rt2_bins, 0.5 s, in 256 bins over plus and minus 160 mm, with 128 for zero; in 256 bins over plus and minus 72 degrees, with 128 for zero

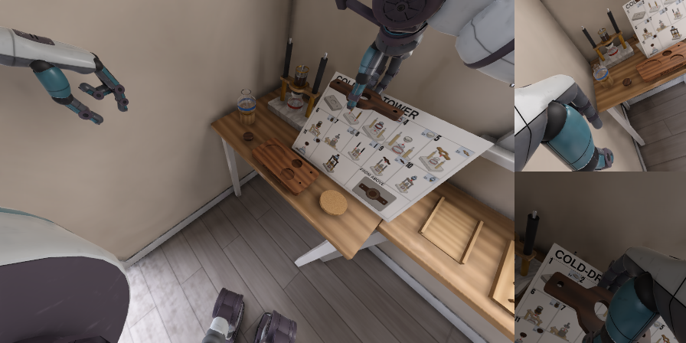R 711 -90 287, -1 1 -100, 87 -48 -1, 75, tips 21 10 153, 30 105 154, 6 106 154. L 420 479 293, 0 0 -100, -94 35 0, 22, tips 21 -29 154, 22 -87 155, 9 -55 93. Base. Camera 221 25 552, 52 19 -83, 35 -94 0

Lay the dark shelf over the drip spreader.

0 185 202 144 128 128 128 125 128 128 128 128 128 128 128 128 128 128 128 128 128 128 128 209 128 128 128 128 128 128 128 128 128 128 128 128
